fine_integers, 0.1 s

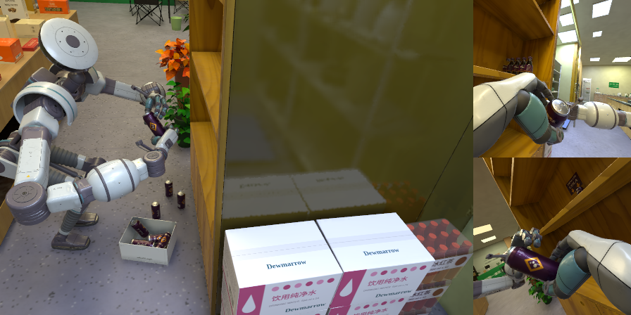R 617 -201 875, -37 88 -30, 79 47 39, 51, tips 21 22 153, 29 93 155, 6 94 154. L 575 -160 937, -12 -87 -49, -66 43 -62, 71, tips 21 -12 153, 30 -104 155, 6 -104 154. Base. Camera 804 -1531 1657, 11 82 -56, 99 -8 7
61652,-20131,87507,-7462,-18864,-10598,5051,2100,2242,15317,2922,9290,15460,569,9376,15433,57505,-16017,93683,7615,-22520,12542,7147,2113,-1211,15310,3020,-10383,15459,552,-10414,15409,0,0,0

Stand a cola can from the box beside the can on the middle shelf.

61609,-20126,87575,-7466,-18834,-10607,3583,2535,5339,14611,2904,7305,15027,609,8382,15210,57336,-16562,93375,7628,-22521,12570,7190,2128,-1221,15311,3015,-10357,15459,556,-10387,15413,12,27,1
